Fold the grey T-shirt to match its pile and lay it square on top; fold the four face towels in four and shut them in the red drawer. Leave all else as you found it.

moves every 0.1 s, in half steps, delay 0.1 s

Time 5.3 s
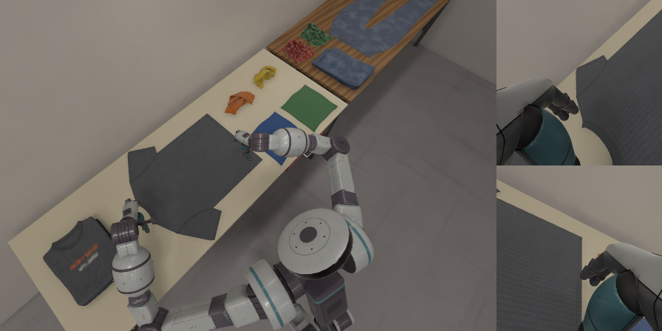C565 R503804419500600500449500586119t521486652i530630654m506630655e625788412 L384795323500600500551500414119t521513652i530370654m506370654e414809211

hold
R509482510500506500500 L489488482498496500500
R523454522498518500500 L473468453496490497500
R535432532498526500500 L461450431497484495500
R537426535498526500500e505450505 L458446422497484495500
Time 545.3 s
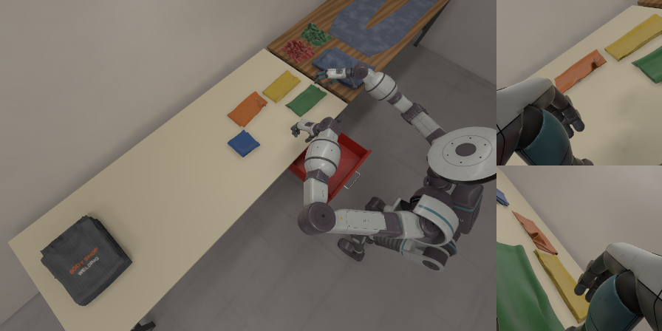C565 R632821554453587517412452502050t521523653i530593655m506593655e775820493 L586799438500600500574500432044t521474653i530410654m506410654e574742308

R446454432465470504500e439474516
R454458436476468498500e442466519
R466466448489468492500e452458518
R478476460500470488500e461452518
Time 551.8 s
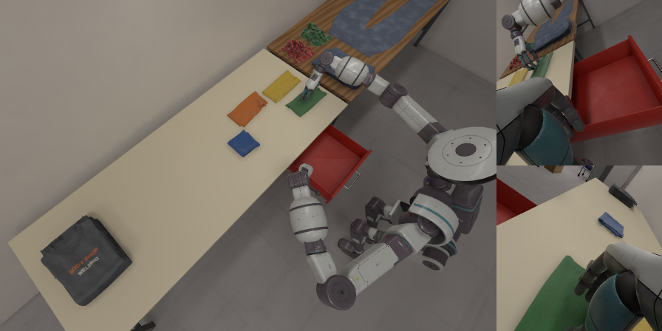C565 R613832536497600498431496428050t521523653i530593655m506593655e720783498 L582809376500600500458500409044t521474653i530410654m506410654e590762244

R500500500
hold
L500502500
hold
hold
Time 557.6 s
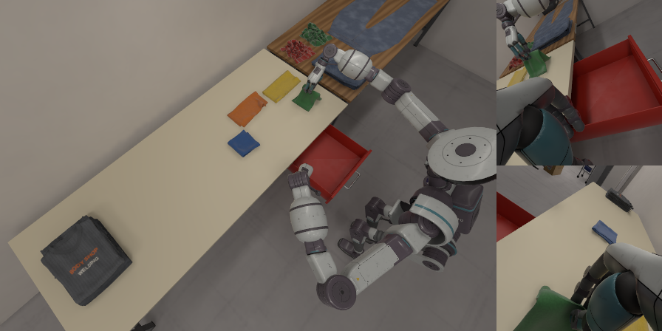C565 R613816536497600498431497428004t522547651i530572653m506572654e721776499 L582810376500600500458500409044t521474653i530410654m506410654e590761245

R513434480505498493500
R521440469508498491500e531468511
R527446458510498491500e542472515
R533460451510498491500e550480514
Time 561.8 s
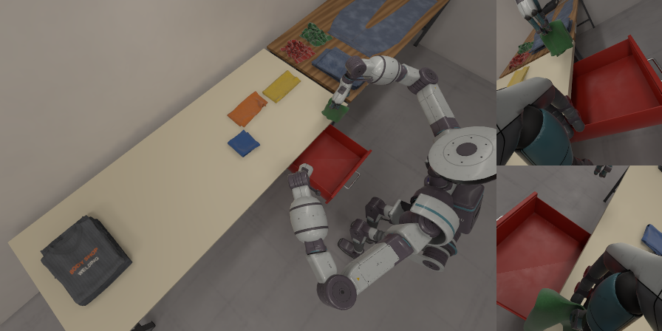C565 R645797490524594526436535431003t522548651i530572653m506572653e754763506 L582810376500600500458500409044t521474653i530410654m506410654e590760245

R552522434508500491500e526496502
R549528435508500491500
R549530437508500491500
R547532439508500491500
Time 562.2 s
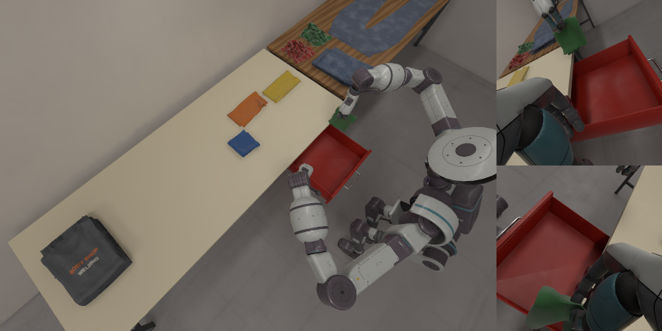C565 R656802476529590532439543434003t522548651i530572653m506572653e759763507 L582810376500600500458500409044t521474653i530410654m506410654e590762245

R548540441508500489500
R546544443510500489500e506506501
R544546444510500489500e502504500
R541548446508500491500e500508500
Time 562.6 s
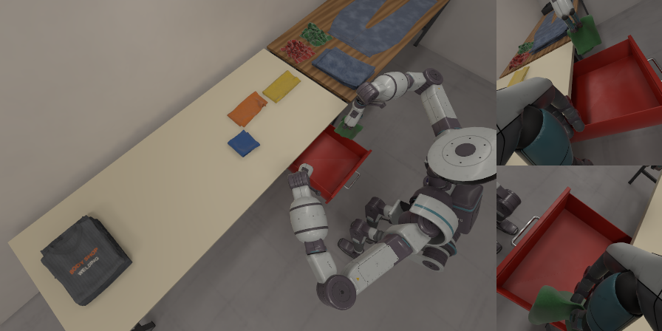C565 R666809464534586538442551437003t522548651i530572653m506572653e761765507 L582810376500600500458500409044t521474653i530410654m506410654e590761245

R541554448508500491500
R540562454508502491500
R536564457507502493500
R531568463507500493500
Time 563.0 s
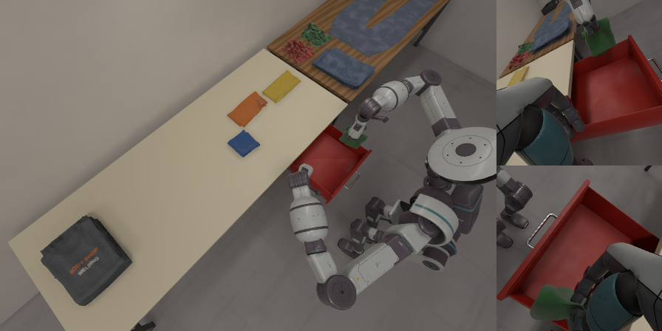C565 R675820454540581544445559441003t522548651i530572653m506572653e760768507 L582810376500600500458500409044t521474653i530410654m506410654e590761245

R524574467507500493500
R516580474505500495500e486532498
R511582482e492534497
R506584489e499538496
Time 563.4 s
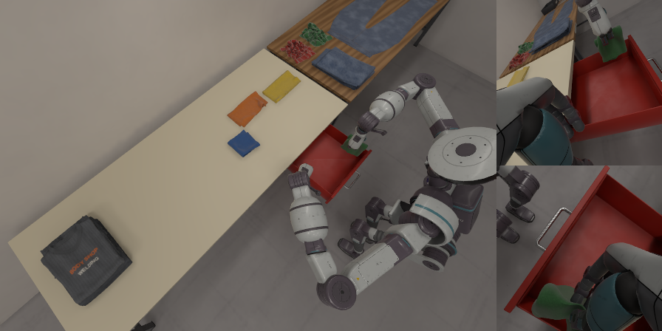C565 R680834448543577547448564444003t522548651i530571653m506572653e757774506 L582810376500600500458500409044t521474653i530410654m506410654e590761245

R501582492e497542495
R494566489e489534494
R489550484
R481540481
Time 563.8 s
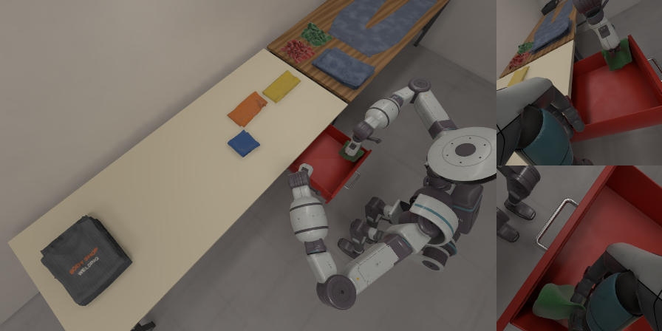C565 R681851445544576547448565444003t522548651i530571653m506572653e756782506 L582810376500600500458500409044t521474653i530410654m506410654e590761245

R479538478
R476534476500500500500
R476530474
R474528471
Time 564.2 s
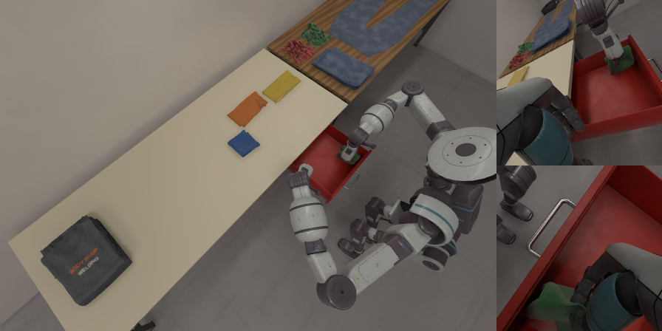C565 R677858441544576547448564444003t522548651i530571653m506572653e750787504 L582810376500600500458500409044t521474653i530410654m506410654e590761245

R473524469
R469520466
R469516466e453510488
R469510466
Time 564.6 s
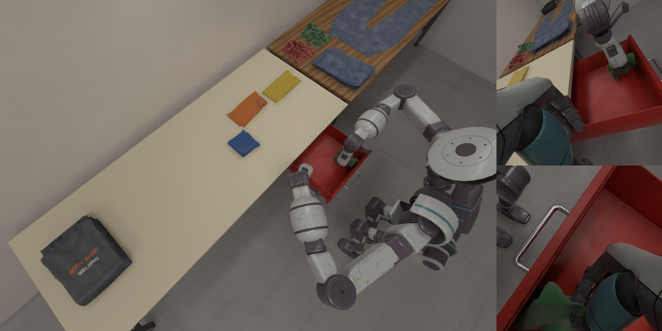C565 R671863434544576547448564444003t522548651i530571653m506572653e740792502 L582810376500600500458500409044t521474653i530410654m506410654e590761245

R469506466498500502500
R467506464
R467506466497500504500
R467504464
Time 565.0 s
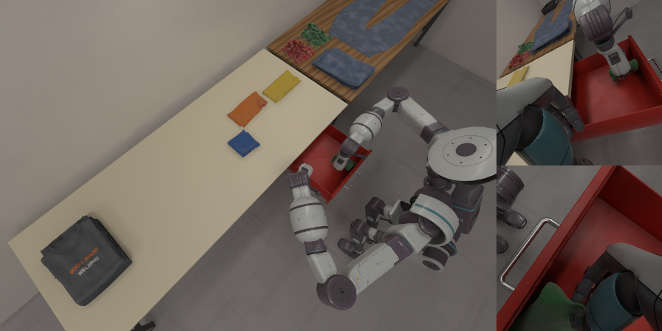C565 R665865428544577546448564444003t522548651i530571653m506572653e731794499 L582810376500600500458500409044t521474653i530410654m506410654e590761245

R467502464497498504500
R467502464
R471502467498500502500e460504485
R481500479
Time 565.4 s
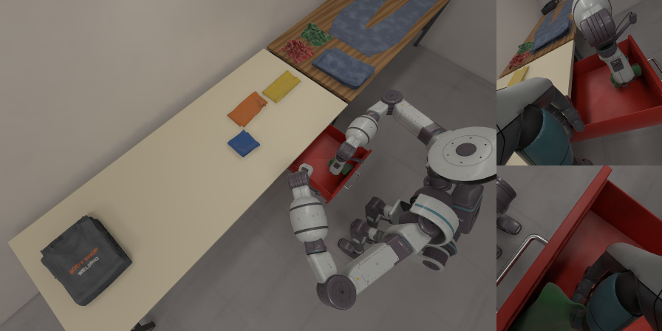C565 R658866420542578546447562442003t522548651i530571653m506572653e722797495 L582810376500600500458500409044t521474653i530410654m506410654e590761245

hold
hold
hold
hold
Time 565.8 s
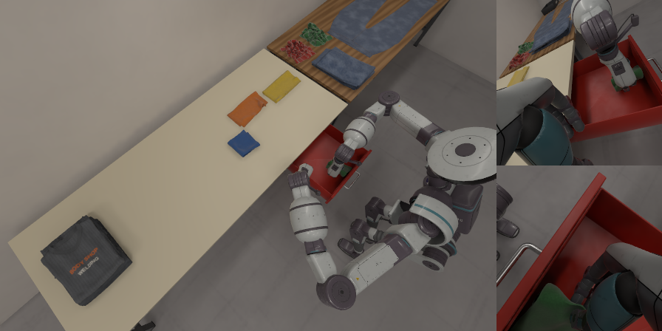C565 R655866418542579545447562442003t522548651i530571653m506572653e719797494 L582810376500600500458500409044t521474653i530410654m506410654e590761245

hold
hold
hold
R491506492497500504500
R484512485495500505500
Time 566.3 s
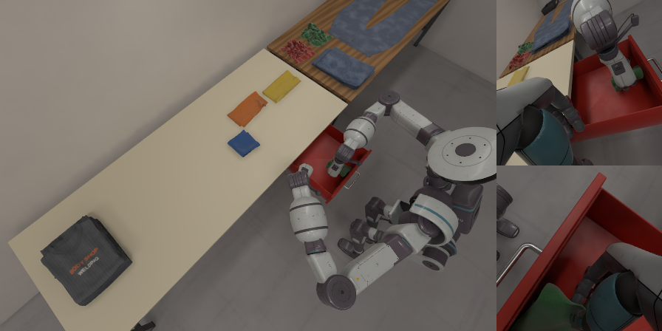C565 R655866417542579545446561442003t522548651i530571653m506572653e719797494 L582810376500600500458500409044t521474653i530410654m506410654e590761245

R481518481493500505500
R483518481493500505500
R483518481493500507500
R483516483492500509500
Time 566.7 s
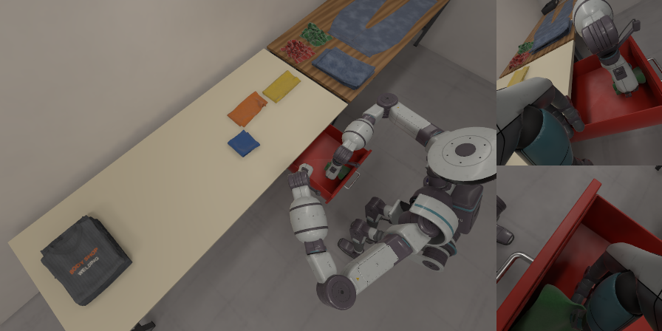C565 R652870413539582541444557439003t522548651i530571653m506572653e718800493 L582810376500600500458500409044t521474653i530410654m506410654e590761245

R482518485492500509500
R484520485490500509500
R484522485490500509500
R486522486490500511500
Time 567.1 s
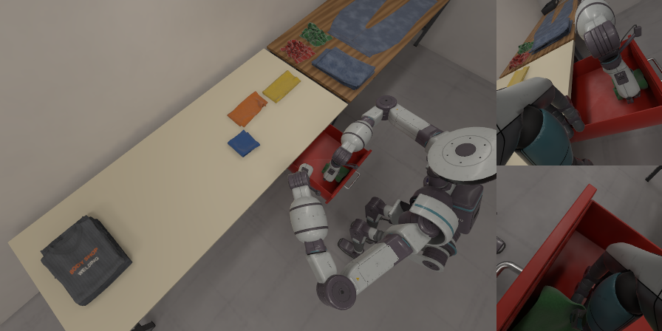C565 R648874410534587536441550436003t522548651i530572653m506572653e719804492 L582810376500600500458500409044t521474653i530410654m506410654e590761245

R486522486490500511500
R486522486488500512500
R486522486488500512500
R490522488488500512500e522518500
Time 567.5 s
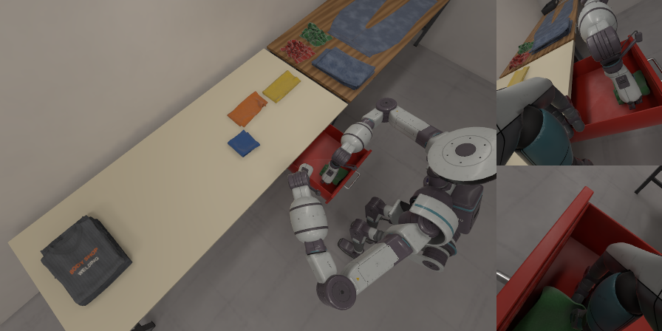C565 R645878406528592529438540433003t522548651i530572653m506572653e721809491 L582810376500600500458500409044t521474653i530410654m506410654e590761245

R493514493
R498508498495500503500
hold
hold
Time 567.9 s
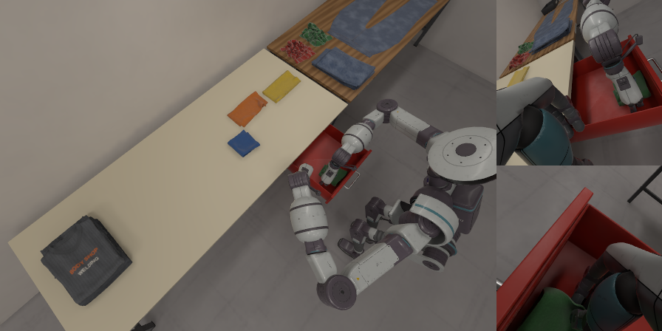C565 R643880405523594525436534431003t522548651i530572653m506571653e724811491 L582810376500600500458500409044t521474653i530410654m506410654e590761245

R502502502
R504502503t500502500i499498500m500501500
R503500505t500493502i499504501m500506501
R505500505t500492502i500504501m500505501
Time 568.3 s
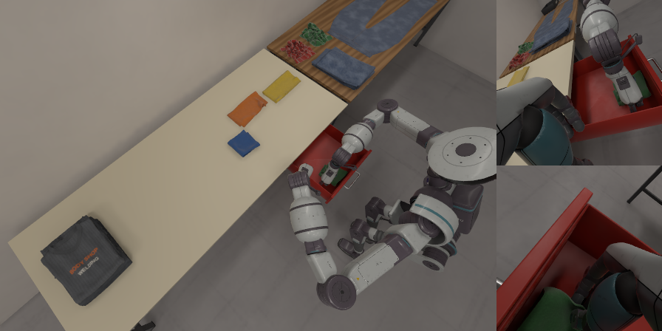C565 R643880405523594525436534431004t522548651i530573654m506572653e725811491 L582810376500600500458500409044t521474653i530410654m506410654e590761245

R505498505t500488502i500507501m500507501
R504494503t500485501i500509500m500508500
R502484502t500483500i500509500m500509500
R500474500t500486500
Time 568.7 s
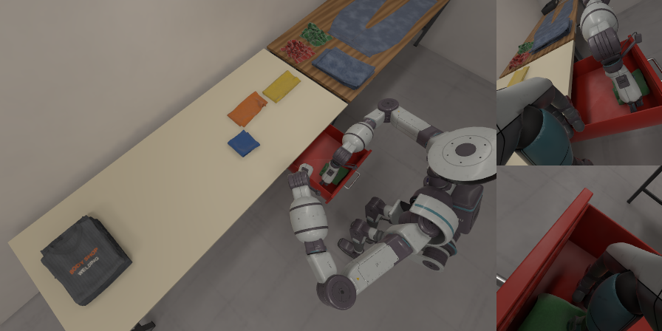C565 R644879406523594525436534431028t522533653i530582654m506582654e726810492 L582810376500600500458500409044t521474653i530410654m506410654e590761245

R500468500t500495500
R500466500t500503500
R500468500t500505500
R500464502t500504500
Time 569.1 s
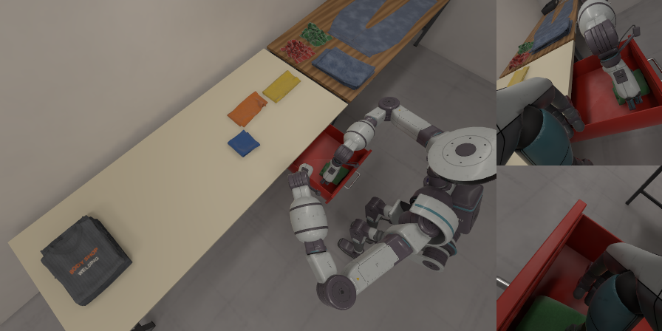C565 R644873406523594525436534431039t522527653i530586655m506586654e725808493 L582810376500600500458500409044t521474653i530410654m506410654e590761245

R500448510497500504500e512470514
R503430521493500507500e529462523
R505422531490500509500e544460528
R509422534488500508500i500501500e552466527
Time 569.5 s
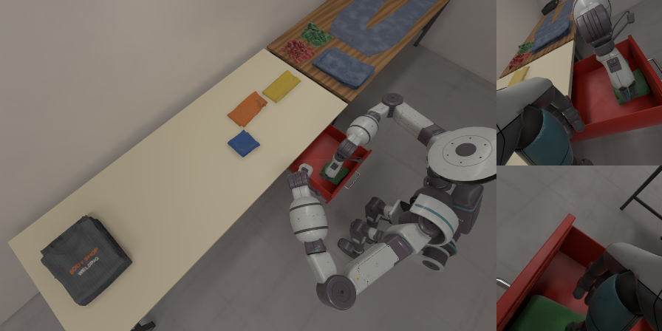C565 R644861408520595522435530430036t522529653i530586655m506586654e728802496 L582810376500600500458500409044t521474653i530410654m506410654e590761245

R510424540488500510500e560466526
R513430545488500510500t500499500i500502500m500502500
R518434552486500510500
R521438556486500512500t500498500i500502500m500502500
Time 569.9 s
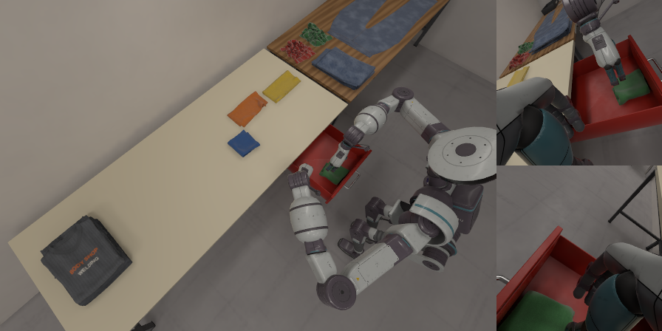C565 R646846417513598514433519428038t522529653i530587655m506587654e739795501 L582810376500600500458500409044t521474653i530410654m506410654e590761245

R524442561486500512500
R528448563486500512500t500498500m500502500
R530454566486500512500t500498500i500501500e596478508
R530462564488500510500i500501500
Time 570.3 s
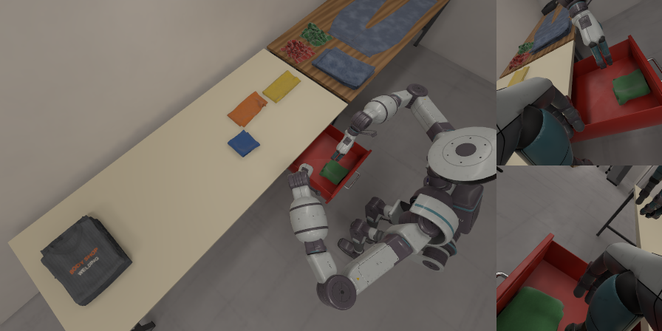C565 R651834428504600504432506427041t522527653i530589655m506589654e758791504 L582810376500600500458500409044t521474653i530410654m506410654e590761245

R519476542
hold
hold
R498502500500500500500
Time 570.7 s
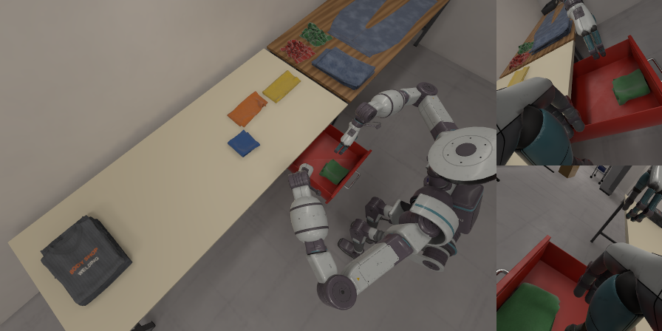C565 R654830435500600500432500426043t521526653i530590655m506590654e770789504 L582809376500600500458500409044t521474653i530410654m506410654e590761245

hold
hold
hold
hold
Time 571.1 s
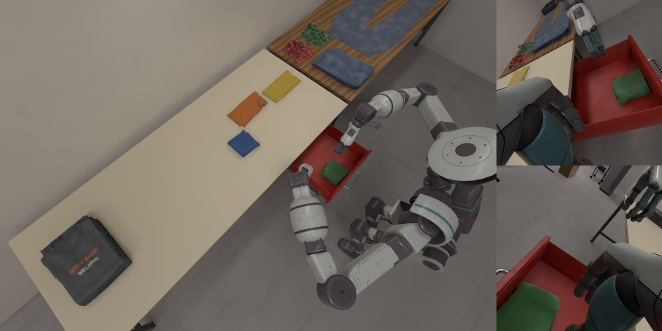C565 R654830435500600500432500426043t521526653i530590655m506590654e770789504 L582809376500600500458500409044t521474653i530410654m506410654e590761245

R483480530502500502500
R467460561505502507500
R458450582506502511500
R458456582506502511500e497480504
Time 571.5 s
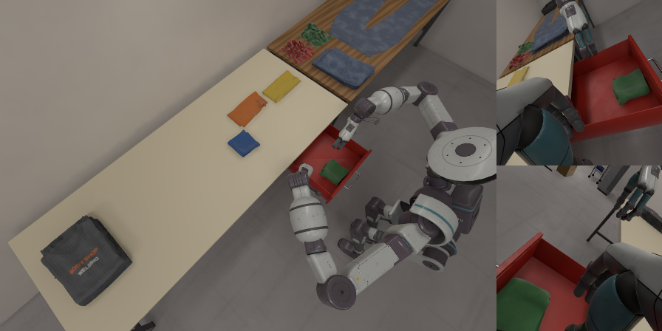C565 R649825443496600502432499427043t522526653i530590655m506590654e770787505 L582810376500600500458500409044t521474653i530410654m506410654e590761245

R456462584506502511500e495480503
R453470585506502511500e491486503
R453484587508500512500e490498500
R451494587510500514500e488504500
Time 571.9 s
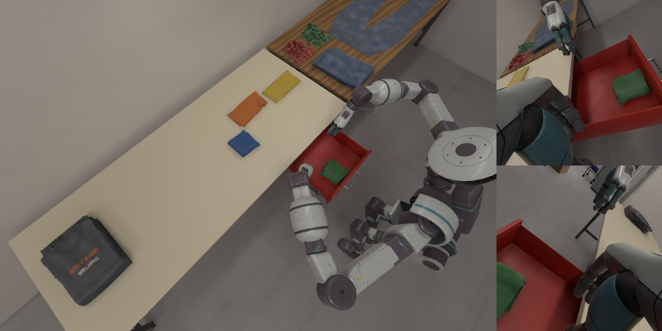C565 R640818461489599506431497427043t522526653i530590655m506590654e769784505 L582810376500600500458500409044t521474653i530410654m506410654e590761245

R451500589510500514500e486504500
R453502589510502514500e484506499
R451502589510502514500e482506499
R451504587512500514500e478508500
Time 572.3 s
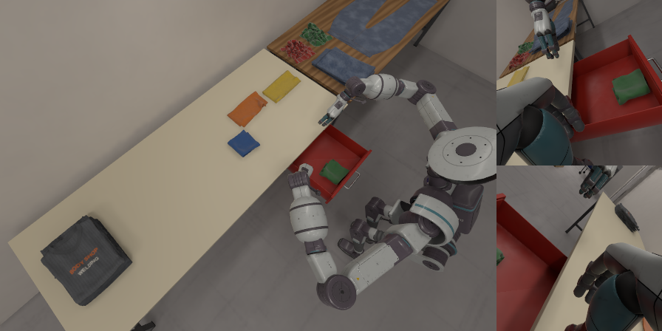C565 R629818479480597512432495427043t522526653i530590655m506590654e766785505 L582810376500600500458500409044t521474653i530410654m506410654e590761245

R451506587512500512500e472506499
R451506589510500512500e472508497
R449504587510502514500e470508497
R451508587510502514500e468510497
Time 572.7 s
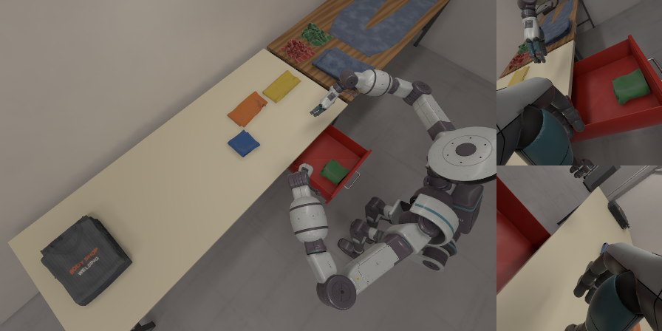C565 R619819498472594518432494427043t522526653i530590655m506590654e760786505 L582809376500600500458500409044t521474653i530410654m506410654e590761245

R451508587512500514500e464510496
R449506589512500514500e460510495
R449510587512502514500e456512495
R449510587512502514500e453512492
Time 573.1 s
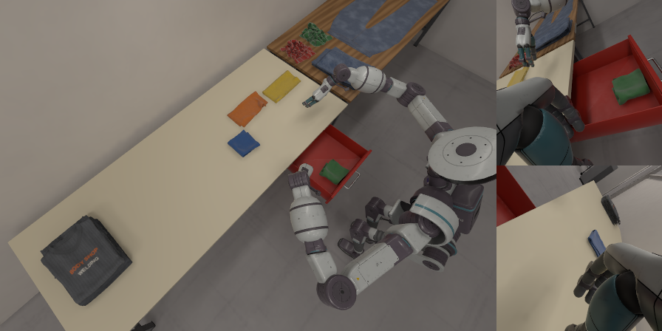C565 R608820516463590524433492426043t522526653i530590655m506590654e752789504 L582810376500600500458500409044t521474653i530410654m506410654e590761245

R447512586512500514500e447510489
R445516584512500514500e441510488
R446522582512500512500e438512485
R446524582512500512500e432512483
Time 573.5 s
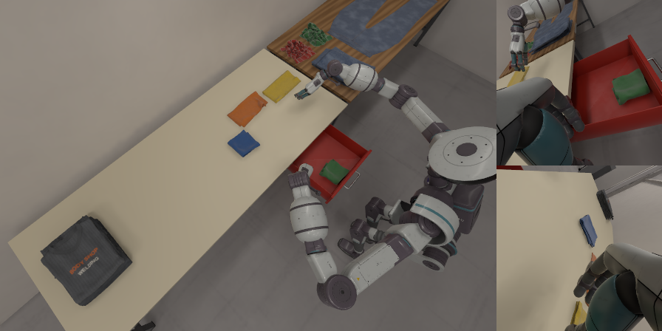C565 R597823534455584530434491425043t522526653i530590655m506590654e741791502 L582810376500600500458500409044t521474653i530410654m506410654e590761245

R444524582512500514500e424510479
R442526580512500514500e417506474
R442528578512500512500e406498468
R445530572510500512500e399488461
